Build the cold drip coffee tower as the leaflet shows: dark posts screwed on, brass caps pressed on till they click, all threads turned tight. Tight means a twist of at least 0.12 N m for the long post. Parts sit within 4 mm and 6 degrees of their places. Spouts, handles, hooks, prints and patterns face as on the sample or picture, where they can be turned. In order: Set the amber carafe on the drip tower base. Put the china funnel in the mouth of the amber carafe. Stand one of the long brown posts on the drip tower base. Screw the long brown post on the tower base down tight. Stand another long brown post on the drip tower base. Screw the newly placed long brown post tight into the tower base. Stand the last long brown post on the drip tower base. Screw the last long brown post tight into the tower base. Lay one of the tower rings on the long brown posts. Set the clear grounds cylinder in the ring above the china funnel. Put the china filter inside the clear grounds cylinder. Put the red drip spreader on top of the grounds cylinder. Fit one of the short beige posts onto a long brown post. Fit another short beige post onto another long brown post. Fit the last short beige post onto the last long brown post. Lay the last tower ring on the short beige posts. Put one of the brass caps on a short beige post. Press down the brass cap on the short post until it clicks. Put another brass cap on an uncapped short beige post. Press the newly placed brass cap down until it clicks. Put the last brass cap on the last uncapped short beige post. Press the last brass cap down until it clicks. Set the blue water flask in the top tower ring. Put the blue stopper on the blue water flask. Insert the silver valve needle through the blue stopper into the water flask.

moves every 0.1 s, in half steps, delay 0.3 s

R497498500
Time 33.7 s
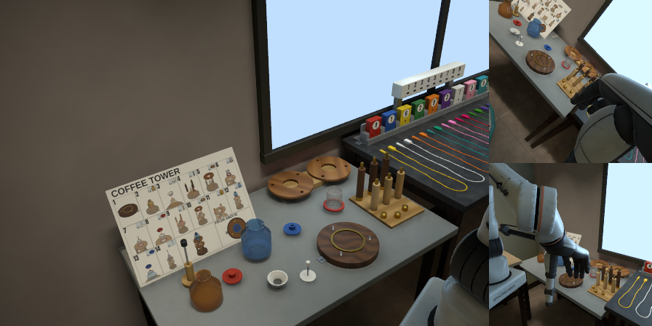C531 R689647453500600501425500567137t521485675i530648677m506649678r482650673l460647646e628553392

hold
Ri501500500m501500500r500485502l500497502
Ri503500500m502500500r501441491l502469509
Ri503500500m503500500r502417458l509424494
Rr503432425l510415454
Rr502471436l506448436
Rr501495468l501487452
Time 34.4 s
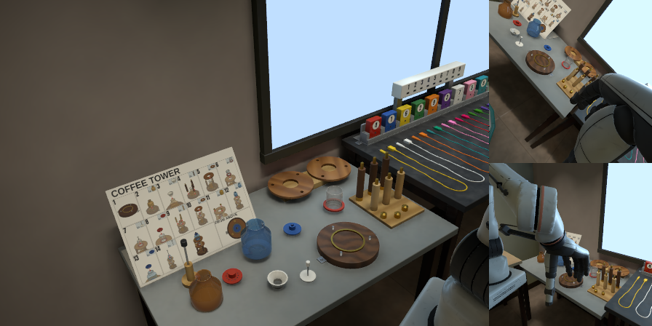C531 R689647453500600501425500567137t521485675i532648677m507649678r483605669l462624654e628553392

Rl500502483
Rr501500497l501500495
Rl501500497 B505499500
Rl501500497 B518498500
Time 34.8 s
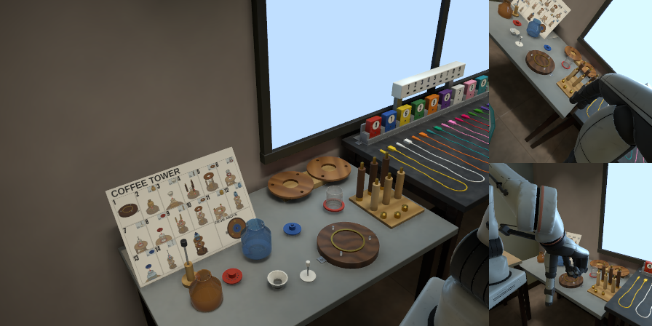C531 R689647453500600501426500567137t521484675i533648677m509649678r485557596l469554590e628553392

B534496500
Rl500501498 B544495500
B545494500
B537495500
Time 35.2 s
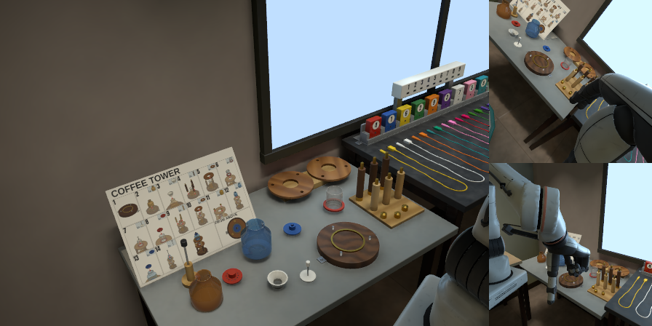C531 R687647457500600501426499567137t521484675i533648677m509649678r486557594l470554586e626553395

B522497500
hold
hold
hold
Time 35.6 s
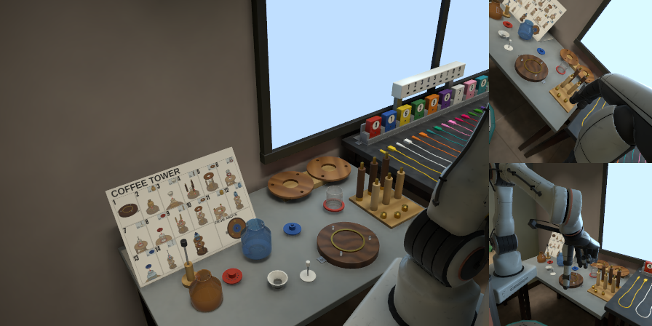C531 R674647471500600500425500567137t521484675i533648677m509649678r486557594l469555585e614553409

hold
hold
hold
hold
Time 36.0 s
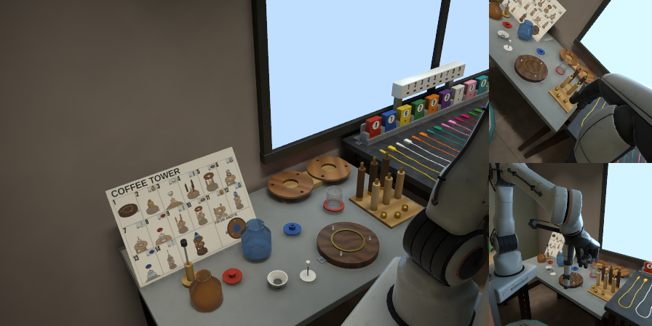C531 R674647471500600501425500567137t521484675i533648677m509649678r486557594l470555585e613553410

hold
R497506500e500506500
R497518500e500520500
R497534500e500534500
R497544500e501540501
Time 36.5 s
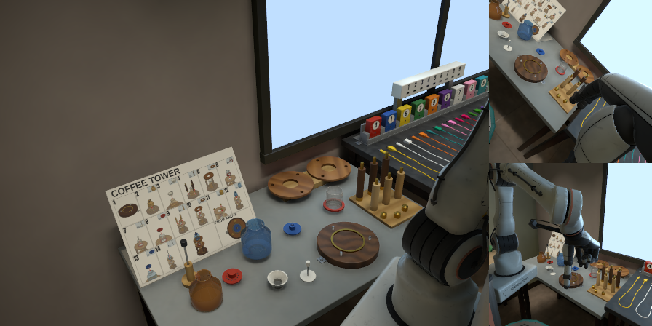C531 R674647471500600501425500567137t521484675i533648677m509649678r486557594l470555585e613553410

R497550500e503542500
R499544499e500540500
R499538499e500540500
R499536499e499540499
